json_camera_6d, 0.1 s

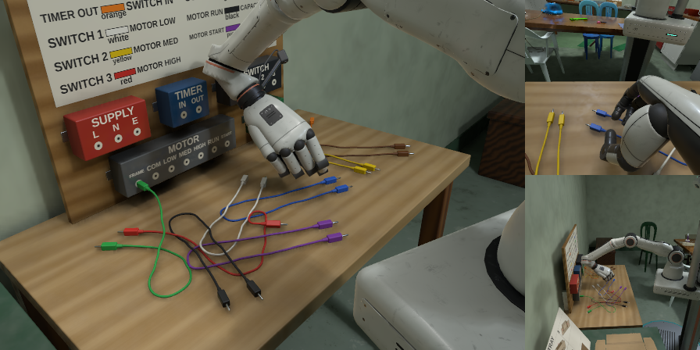R 114 -15 969, 47 67 58, 40 42 -81, 10, tips 24 44 154, 25 89 156, 9 62 105, -14 57 94, -30 55 85. Base. Camera 497, -4 -88 -48
{"arm": {"position": [0.114, -0.015, 0.969], "rotation": [0.789, -0.610, 0.071, 0.401, 0.424, -0.812], "gripper": 0.010, "thumb": [0.024, 0.044, 0.154], "index": [0.025, 0.089, 0.156], "middle": [0.009, 0.062, 0.105], "ring": [-0.014, 0.057, 0.094], "little": [-0.030, 0.055, 0.085]}, "base": [0.000, 0.000, 0.000]}

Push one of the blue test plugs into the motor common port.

{"arm": {"position": [0.121, -0.013, 0.972], "rotation": [0.791, -0.608, 0.064, 0.393, 0.425, -0.816], "gripper": 0.010, "thumb": [0.024, 0.045, 0.155], "index": [0.025, 0.089, 0.156], "middle": [0.009, 0.062, 0.106], "ring": [-0.014, 0.057, 0.094], "little": [-0.030, 0.056, 0.084]}, "base": [0.000, 0.000, 0.000]}
